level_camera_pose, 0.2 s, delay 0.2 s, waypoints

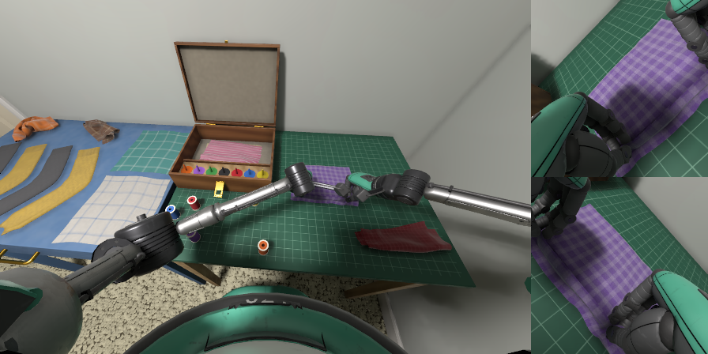R 283 524 320, -2 100 -2, -24 1 97, 0, tips 15 39 125, 21 52 126, 4 50 125, -12 47 122, -28 49 109. L 125 523 335, 1 100 -4, -29 -3 -96, 0, tips 16 -43 123, 21 -57 125, 5 -55 124, -13 -51 122, -28 -53 109. Base. Head 0 48. Camera 549, 0 79 61, 100 0 0
R571631330498600498476501597000t500500500i500500500m500500500r500500500l500500500 L531631334501600496471497404000t500500500i500500500m500500500r500500500l500500500 B500500500 E500500

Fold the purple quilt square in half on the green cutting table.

R571633332498600499476500597000t501510497i500493497 L531632336502600499471499404001t500496499i499503499r500499500l500499500 B500500501 E497500
